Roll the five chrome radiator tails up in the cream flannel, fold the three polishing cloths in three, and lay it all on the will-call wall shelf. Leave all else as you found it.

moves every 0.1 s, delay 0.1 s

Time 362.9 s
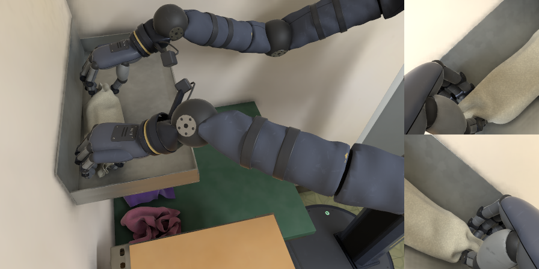C550 R443619380461591488413459473018t515530624i521564625m504564625r488564622l472565609e549614428 L454619332459591502591541495021t515471625i521436625m504435625r487435621l472433609e569582296

R500500501501500498500t500495500i500505500m500505500r500505500l500506500 L501499499500499498500t500504500i500496500m500496500r500496500l500496500
R501499501501500498500t500496500 L501499499500499498500
R501499501500501498500t500495500i500505500m500505500r500505500l500505500 L501499500500499498500t500505500i500495500m500495500r500495500l500495500
Rt500496500 Lt500503500i500497500m500497500r500497500l500497500
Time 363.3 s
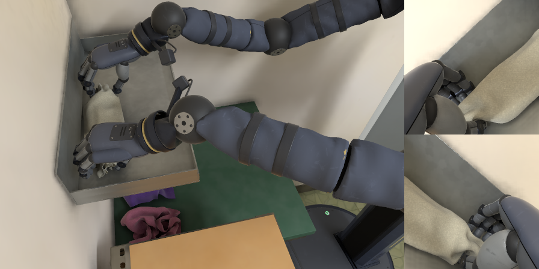C550 R443619381464593489412462473029t515525624i521569625m504569625r488570622l472572609e548613428 L454619332462592502592538496029t515475625i521431625m504431625r487431621l472429609e569581297

R500499501501500499500t500495500i500505500m500505500r500505500l501505500 L500500499499499499500t500505500i500495500m500495500r500495500l500495500
R500499501501500498500t500496500 L500500499499499498500i500497500m500497500
Rt500494500i500505500m500505500r500505500l500505500 L501499499500500498500t500506500i500495500m500495500r500495500l500495500
R501500501500500499500t500496500 L501499500500500498500t500503500i500497500m500497500r500497500l500497500
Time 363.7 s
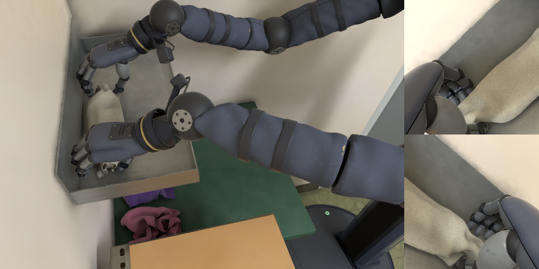C550 R443619381466593490410464473041t515519624i521575625m504575625r488575622l473578609e547612427 L455619332465593501593535497041t515481625i521425625m504425625r487425621l472423610e569580299

R501499501501500498500t500495500i500505500m500505500r500505500l500505500 L501499499500499499500t500505500i500495500m500495500r500495500l500495500
L501499500500499499500t501503500i500497500m500497500r500497500l500497500
R500499501500501499500t500495500i500505500m500505500r500505500l500505500 L501500499500499498500t501506500i500494500m500494500r500494500l500495500
R500499501500501498500m500503500r500503500l500503500 Lt500503500i500497500m500497500r500497500l500497500
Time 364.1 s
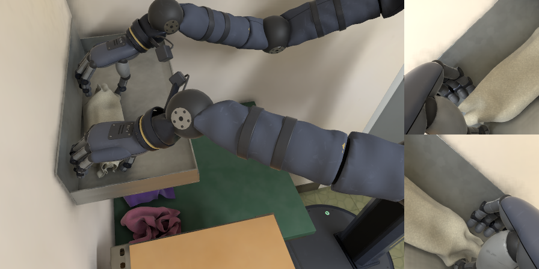C550 R443619381468594490410466473050t515515624i521579625m504580625r487580622l473582609e547611427 L455619332466594500594534498049t515485625i521421625m504421625r487421621l472418610e569580299

R501499501t500494500i500505500m500505500r500505500l500505500 L501499500500500499500t500506500i500494500m500494500r500494500l501497500
R501499501501500499500t501497500i500503500m500503500r500503500l500502500 L501498499500499498500t500503500i500497500m500497500r500497500l501497500
R501494503t501497500i500503500m500503500r500503500l500503500 L501493499t500504500i500496500m500497500r500496500l500496500
R500488504500501499500t500497500i500503500m500503500r500503500 L502488499t500503500m500498500
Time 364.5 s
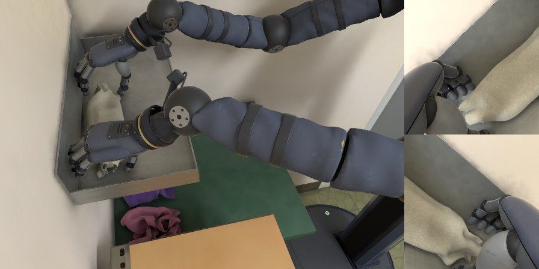C550 R443618382470595491409469473060t515509624i521584625m504584625r487585622l472587610e546610427 L455618331469595500595531499060t515490625i521416625m504415625r487415621l473413610e568579301

R500486504 L502486499i500498500m500498500l500498500
R501486504500501500500t500498500l500501500 L502486498t500502500m500498500r500498500
R501486505 L502487498i500499500r500499500
R501486505 L503486499
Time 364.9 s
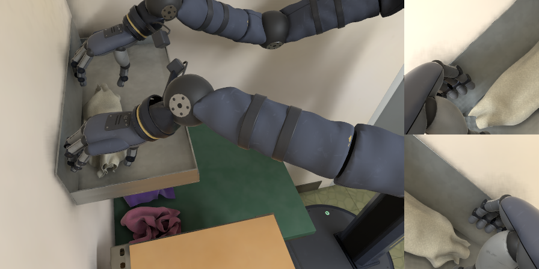C550 R444612384470595492408469475065t515507624i521587625m504587625r487587622l472589609e545608427 L456612331469595500595531499065t515493625i521414625m504413625r487413621l473412610e568576299

R506483504 L507483501
R511479503 L511480501
R514478503 L513478501e503487482
R515479503 L514479501t500501500
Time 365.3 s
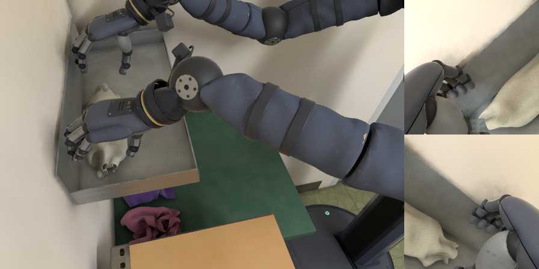C550 R447604386470595492408469475065t515507624i521587625m504587625r487587622l472589609e544606429 L459604331469595500595531499066t515494625i521413625m504413625r487412621l473412610e569573294

R516486502500500499500 L517486502500500498500t500496500i500503500m500501500
R518492501501500497500t500502500i500498500r500499500l500499500 L518492502500500497500t500498500i500501500r500501500l500499500
R518494502501500496500t500501500i500499500m500499500l500502499 L518494502500501497500t500496500i500502500
R518494502501500496500t500501500i500498500r500498500l500499500 L519494502500501496500t500500499m500501500r500502500l500500499
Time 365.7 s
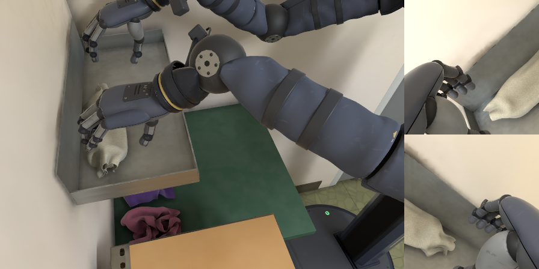C550 R454598387472596492408471475064t515507624i521586625m504587625r487587622l472587610e545606432 L467599332471596500596529499063t515492625i521415625m504414625r487413621l473412609e571569287

R519494502501500496500t500501500m500498500l500499500 L520494502500500496500t500497500i500503500m500501500l500501500
R520494501501500497500m501500500r500498500l500501499 L520494502500500496500t500501500i500501500r500502500l500501500
R520494501501500497500t500505500i500497500m500499500 L520494502500500496500t500501500m500502500e504492490
R518495502501500496500t500501500i500499500m500499500 L518494501500500497500t500501500i500499500
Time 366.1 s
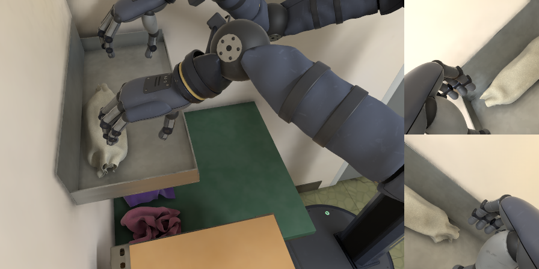C550 R463596387477597494406476475062t515508624i521585625m504586625r487585622l474583611e545606434 L476596333476597500597524499060t515490624i521417625m504414625r487415621l473413609e572568282

R511497501 L511497501500500498500m500501500
Rt500499500
hold
hold
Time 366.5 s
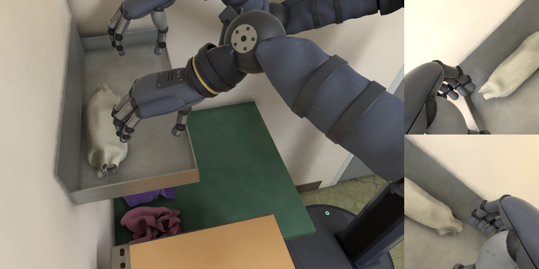C550 R467595388480598494406479474060t515509624i521584625m504585625r487585622l474583611e546606435 L480595333478598500598522499060t515491624i521416625m504416625r487415621l473413609e574566279

hold
hold
R501499500
R501499500 L500500500
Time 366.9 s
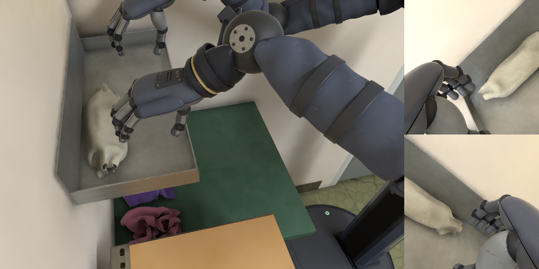C550 R467595388480598494406479474060t515509624i521584625m504585625r487585622l474583611e545606435 L480595333478598500598522499060t515491624i521416625m504416625r487415621l473413609e574566279

hold
hold
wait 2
R501498500
R502494500500501502500e500496507
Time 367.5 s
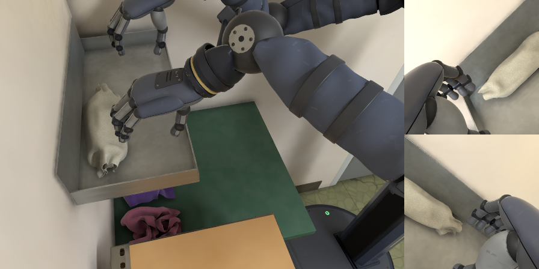C550 R467595388480598494406479474060t515509624i521584625m504585625r487585622l474583611e545606435 L479595333478598500598522499060t515491624i521416625m504416625r487415621l473413609e574566279

R504487502500502506500e500492516
R508480503501502509500e501488523
R513477503501503511500e503484529
R518478503500502512500e506480536
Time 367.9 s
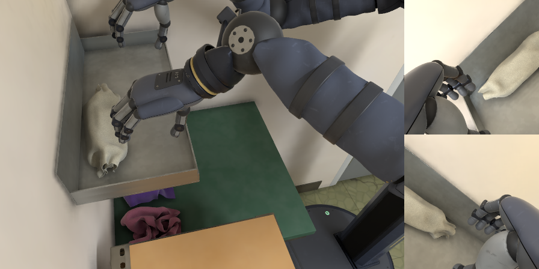C550 R468589389472596496407472476060t515509624i521584625m504585625r487585622l474583611e546603441 L479595333479598500598521499060t515491624i521416625m504416625r487415621l473413609e574566279

R524484502500501511500e509477540
R500500502500500500500 L500500501
R499502502
hold
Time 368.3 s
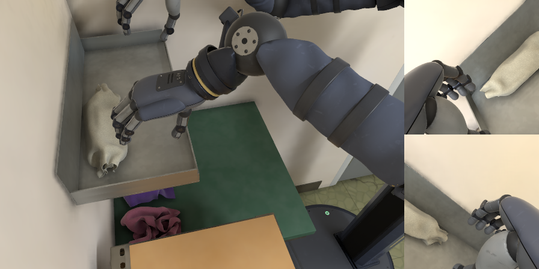C550 R472584388463593497410463478060t515509624i521584625m504585625r487585622l474583611e547600447 L480595332478598500598522499060t515491624i521416625m504416625r487415621l473413609e574566279

hold
hold
hold
Re500507492
Re500517481
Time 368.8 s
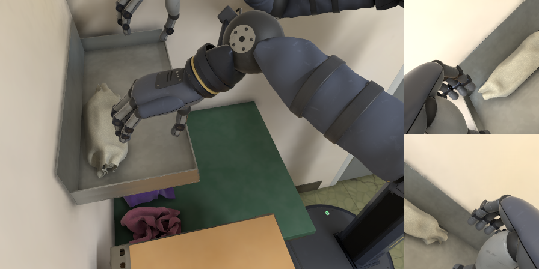C550 R472585388463593496410464478060t515509624i521584625m504585625r487585622l474583611e547600447 L480595333478598500598522499060t515491624i521416625m504416625r487415621l473413609e573566279

Re500521473 L500500500
Re500520470
Re501519468
Re502517466
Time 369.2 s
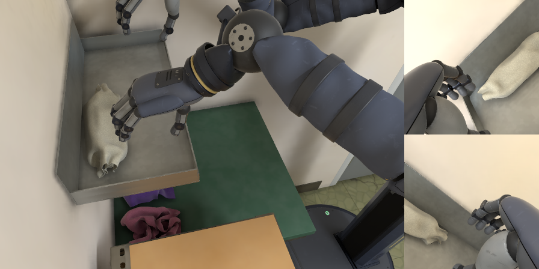C550 R472585389464593496410464478060t515509624i521584625m504585625r487585622l474583611e547608437 L479595333478598500598522499060t515491624i521416625m504416625r487415621l473413609e573566279

Re503514466
Re502508478
hold
hold
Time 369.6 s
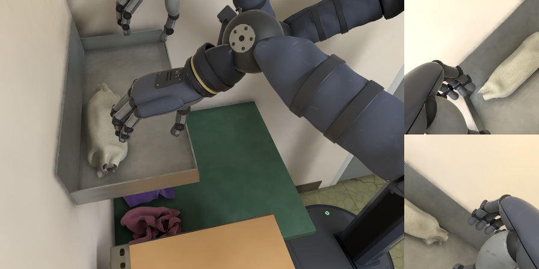C550 R472585388464593496410464478060t515509624i521584625m504585625r487585622l474583611e548614424 L479595333478598500598522499060t515491624i521416625m504416625r487415621l473413609e573566279

hold
R504501501 L504500501
R508502501 L508500501t500499500i500501500l500501500
R511503502499500500500 L511500501
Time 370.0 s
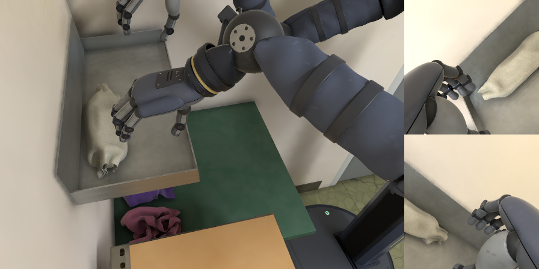C550 R473585389463593496410464478060t515509624i521584625m504585625r487585622l474583611e548615424 L481595334478598500598522499060t515491624i521416625m504416625r487415621l473413609e574566278

R513504502m500499500l499503499 L512500501500501499500
R514505502499500501500 L514500501
R515505503 L516500502500501499500t500499500r500501500
R518506504499500500500 L518501503m500501500
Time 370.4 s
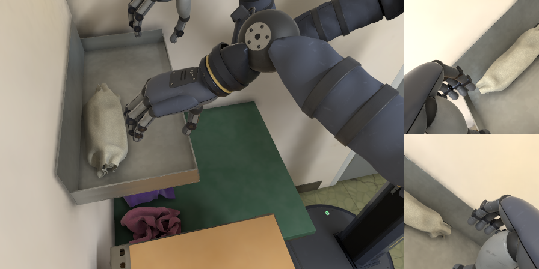C550 R478587389463593495410463478059t515509624i521584625m504584625r487585622l474583611e551618426 L485595334479598500598521498059t515490624i521417625m504416625r487415621l473414609e575566275

R521506504499500500500t500502500i500499500r500499500l499504498 L520501503500501499500r500501500l500501500
R523507503499500501500t500501500m500499500l499503498 L523501503
R524508504499500501500t500501500r500499500l499504498 L525501503500501498500r500501500e506497489
R526508505499500500500l499503499 L527501504t500495500i500503500m500501500e506495490
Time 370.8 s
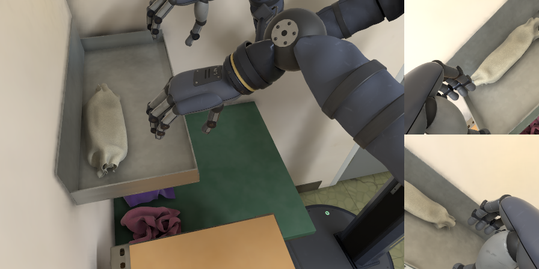C550 R486590391461592494410461479058t515510624i521583625m504584625r487584622l474583611e555623428 L494596335480598500598520497058t515490624i521417625m504416625r487416621l473415609e577567271

R528509505498499500500t500501500i500499500r500499500l499504498 L528501504500501498500t500499500i500501500r500501500l500501500
R528512505m500499500l499502498 L529501504t500495500i500502500m500502500r500501500
R526515505r500498500l499504498 L530500504500501498500t500499500m500501500r500501500
R523519505500500498500t500506500i500497500m500498500l499500499 L530501504500502498500t500501500m500501500r500501500
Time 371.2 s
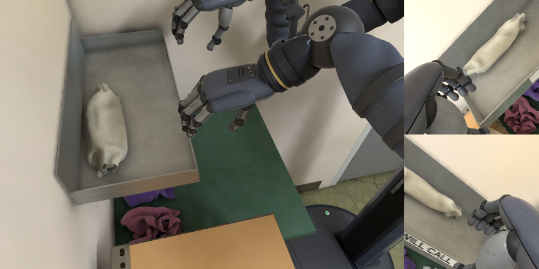C550 R500595393461591491411460479056t515511624i521582625m504583625r488583622l473584610e564632432 L508596337482598501598518495053t515486624i521419625m504418625r487417621l473416609e581566265

R521523505500500497500t500501500i500500501m500499500 L530501504500502498500t500501500m500501500r500502500l500501500
R519525504500500497500t500505500i500497501m500498500l500498500 L531502504500501498500r500501500
R517526504501500497500t499500500i500499500m500499500r500499500l500498500 L530502504500501498500r500501500
R515527503501500497500t500499500m500499500 L528505504500502498500i500501500m500501500e505498493
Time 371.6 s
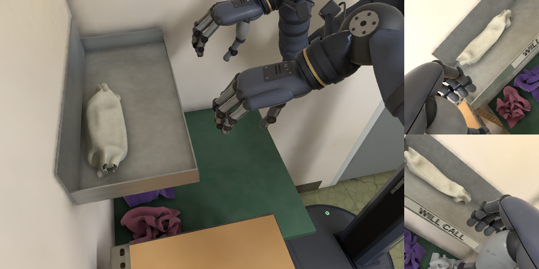C550 R508604395463593491410462479052t515514624i521581626m504581625r488582622l472584610e572638435 L520597339484599501599516493053t515487624i521419625m504419625r487419621l473417610e583566262

R512528503501500496500t500499500m500499500r500499500 L525510504r500501500l500501500
R507530501501500495500r500499500 L520517504500501498500t500495500i500503500m500502500
R502530500501500495500 L514522503t500499500i500501500m500501500
R500518500501500497500 L507515501499501499500
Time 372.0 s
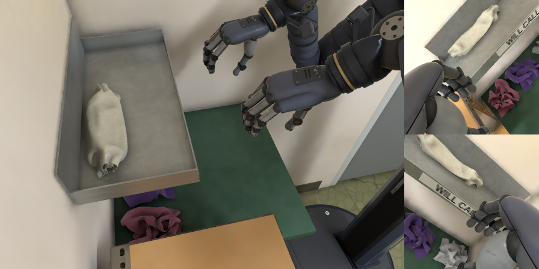C550 R514617396469595492408468479051t515514624i521580625m504580625r488581622l472583609e584644438 L532601341486599502599514491051t515486624i521420625m504420625r488419621l473418610e584567260

R499506500 L502505500
hold
hold
R501512500501500498500t500501500i500499500r500499500l500499500 L506512502501501499500r500501500
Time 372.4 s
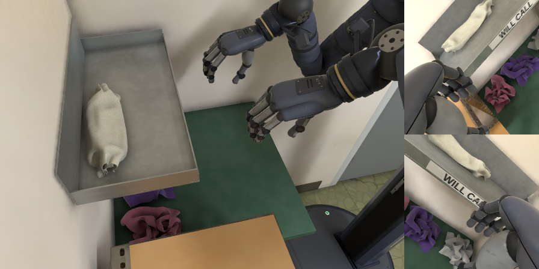C550 R513622396471596493407471478051t515514624i521580625m504580625r488580622l472583609e587645438 L533605341487599501599513490050t515485624i521421625m504420625r488419621l473418610e584569259

R501526500501500496500l500498500 L511524503501501498500t500499500i500501500m500501500l500501500
R500532500501500495500t500505500i500497500m500498500 L513528502500501498500
R499532500501500495500t500501500i500499500r500498500 L514527503500502498500r500501500l500501500e502513498
R499532500501500495500t500504500i500498500 L514528503m500501500r500501500e502512499
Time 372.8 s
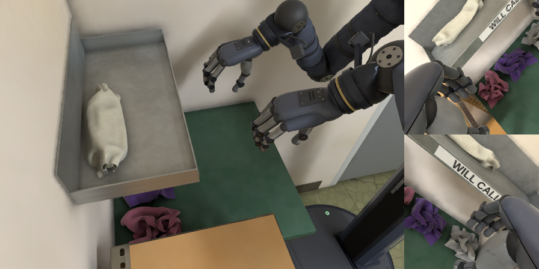C550 R514631397476597495406476478049t515515624i521579625m504580625r488580622l472581609e592647439 L537614342489599502599511489049t515485624i521421625m504421625r488420621l473419610e585575259

R499532499501500495500t499500500i499500500l500499500 L513528503500501499500r500502500l500501500
R498532499501500495500t500499500m500499500 L513527504499502499500t500495500i500503500m500502500
R497532500501500495500 L514528504499502498500t500499500i500501500m500501500l500501500
R493530499501501496500t500499500 L513528503500501498500t500495500i500503500m500502500
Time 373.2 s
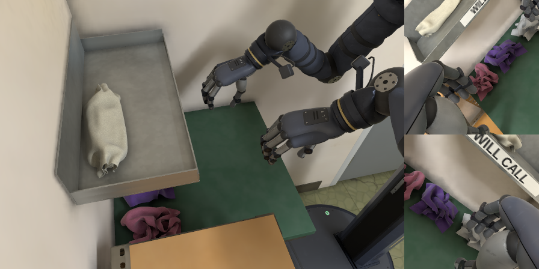C550 R513645396484599496404484478045t515517624i521577625m504578625r488578622l472580609e598648440 L543626343491600501599509486047t515484624i521422625m504422625r488422622l473420609e586581259

R488529498501501497500i501499500 L512528503500501499500t500501500i500499500m500501500
R486528498501501497500 L508528503500501499500i500499500m500500499e502514502
R485528498501501497500 L504529503500501498500i500499500m500499500
R485529498501501497500 L501530502500502498500
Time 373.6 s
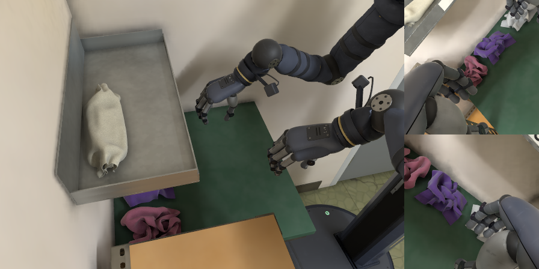C550 R509659396490599498403490479046t515516624i521577625m504577625r488578622l472580609e599649438 L549639345493600501599507485044t515482624i521423625m504424625r488422622l473420609e587588259

R485529498501501497500 L500531502
R485527498500501497500 L500530501500501499500
R484524498500501498500 L500528502500501498500e501512504
R483521499500502498500 L500527502499501498500e500510504
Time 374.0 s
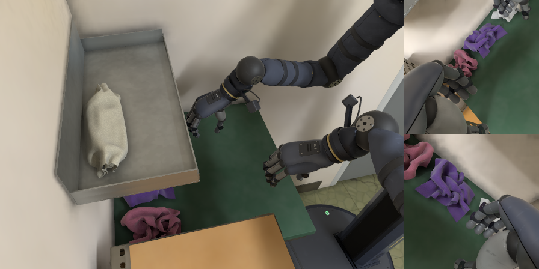C550 R502672395496600499402495480046t515516624i521577625m504577625r488578622l472580609e596649435 L549652346496600501598504483046t515483624i521423625m504423625r488422622l473420609e588596261

R482519499 L499525502e502512503
R483516499501501499500 L499523502500501499500e503511503
R485514499501501499500 L500521501500501499500e502509503
R485512498500501500500 L500518501
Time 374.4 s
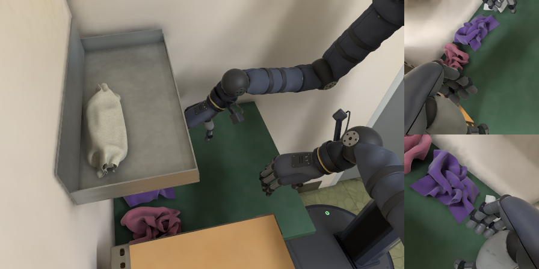C550 R495680395499600500402499482046t515516624i521577625m504577625r488578622l472580609e591648432 L549664346499600500598501481046t515483624i521423625m504423625r488422622l473420609e589601263

R487512499500501500500 L500516501500501499500
R489510500500501500500 L500514501
R490508500500501500500 L500513501
R492507500 L500510501
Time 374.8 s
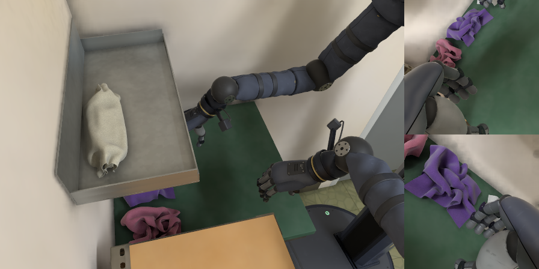C550 R489686394499600500401499483046t515516624i521577625m504577625r488578622l472580609e586647429 L549671347500600500598500480046t515483624i521423625m504423625r488422622l473420609e590604264

R494506499 L500508500
R497503499500500500500 L500504500
hold
R500499500
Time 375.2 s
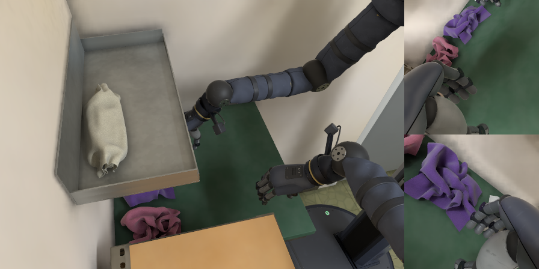C550 R486688394500600500401500484046t515516624i521577625m504577625r488578622l472580609e584646428 L548675347500600500598500480046t515483624i521423625m504423625r488422622l473420609e590607265

hold
Rt500501500r500499500l500499500
R497501499500501500500m500499500 L500500500
R494503498500502500500r500498500l500498500
R490504496500504500500t500505500i500497500m500498500
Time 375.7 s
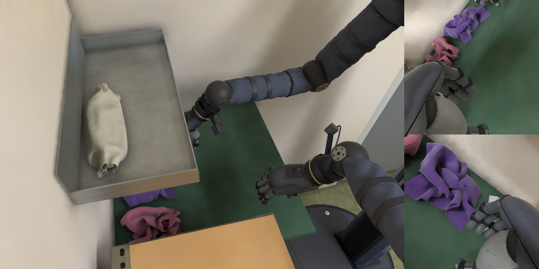C550 R485688394500600500401500485045t515517624i521577625m504577625r488577622l472579609e584646427 L548675347500600500598500480046t515483624i521423625m504423625r488422622l473420609e590607265

R487505495500505500500t500503500m500498500r500498500l500498500
R486505494500505500500t500506500e486493491
R485506494500505500500t500501500i500498500m500498500r500497500l500498500e484491495
R485506495500505500500t500504500i500498500e484491494
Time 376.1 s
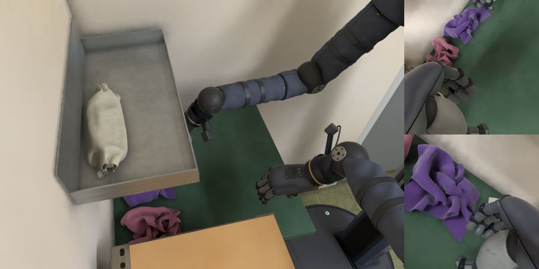C550 R479691391500600500400500492038t515521624i521574625m504575625r488575622l472577609e579644423 L548675347500600500598500480046t515483624i521423625m504423625r488422622l473420609e590606265

R485506495500506500500t500499500m500498500l500498500e484492493
R487508495500505500500t500504499i500498500e486492492
R490511496500504500500t500500499i500501500m499500500r500499500l500498500e488492494
R492513498500503501500t500499500i500499500m500499500e491494495
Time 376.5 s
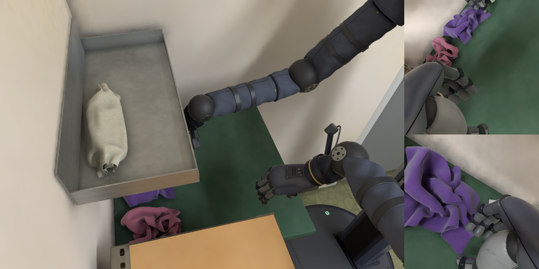C550 R473695389501600500400501500033t515524624i521572625m504573625r488573622l472575609e571639420 L548675347500600500598500480046t515483624i521423625m504423625r488422622l473420609e590606265

R494513500500502501500
R497511499500502500500t500499501i500499500
R498508499
hold
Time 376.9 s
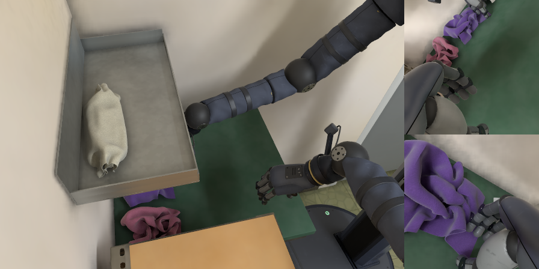C550 R471700389500600500400500503035t515522624i521571625m504572625r488572622l472574609e569638418 L548675347500600500598500480046t515483624i521423625m504423625r488422622l473420609e590607265

R500501500
hold
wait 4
R500501500
hold
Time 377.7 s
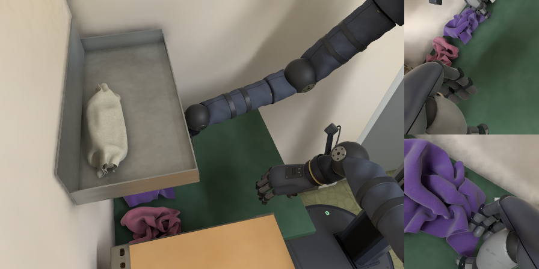C550 R470700389500600500400500503034t515522625i521571625m504572625r488572622l472574609e568637417 L548675347500600500598500480046t515483624i521423625m504423625r488422622l473420609e590607265

hold
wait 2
R500501500
R500502500
R500502500
